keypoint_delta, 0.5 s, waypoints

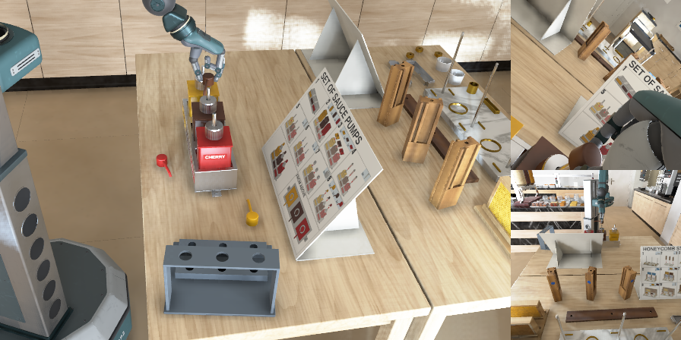R -74 682 1181, 1 100 -3, 100 0 9, 12, tips 16 28 124, 15 65 125, 7 45 63. Base. Camera 1723, 4 64 77, 100 -7 0

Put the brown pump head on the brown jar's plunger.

R501518499510500503486500500t501529489i505472488m500500500 B500500500
